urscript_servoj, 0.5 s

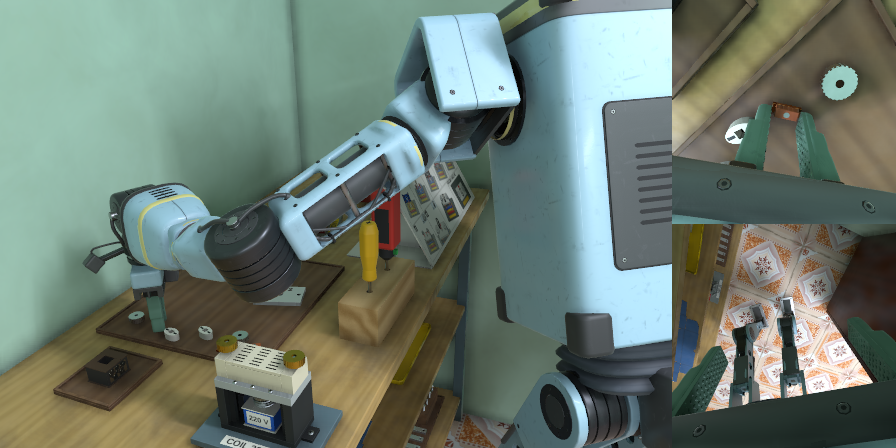R joints 102 37 -57 131 -76 115 -85, 330 -157 301, 0 0 -100, 0 -100 0, 110. L joints -21 55 47 85 64 -89 62, 204 711 25, 0 0 -100, 100 2 0, 24. Torso joints 458. Base. Camera -723 545 572, 91 -15 -39, -18 -98 -4
servoj([1.7802, 0.6500, -0.9956, 2.2915, -1.3280, 2.0098, -1.4804]) # right
rq_move(0) # right
servoj([-0.3593, 0.9650, 0.8253, 1.4877, 1.1237, -1.5485, 1.0844]) # left
rq_move(198) # left
set_torso([0.458])
set_base([0.000, 0.000, 0.0000])

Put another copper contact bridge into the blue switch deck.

servoj([-0.3565, 0.9647, 0.8206, 1.4845, 1.1225, -1.5449, 1.0835]) # left
rq_move(217) # left
set_base([0.000, 0.000, 0.0001])
